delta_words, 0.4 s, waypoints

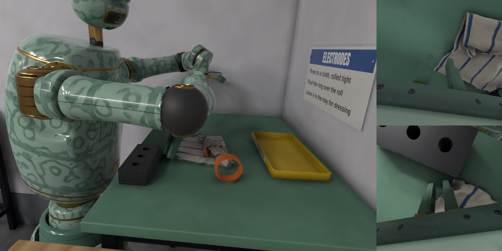R -48 299 678, -34 92 -18, -48 -1 88, 15. L 46 241 921, 1 100 0, -2 0 -100, 26. Base. Camera 1184, 1 30 95, 100 -3 0

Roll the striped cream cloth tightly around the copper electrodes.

R right 5 up 38 near 10 tipaway 4 cw 12 tipright 9 open 5 L right 0 B500500500
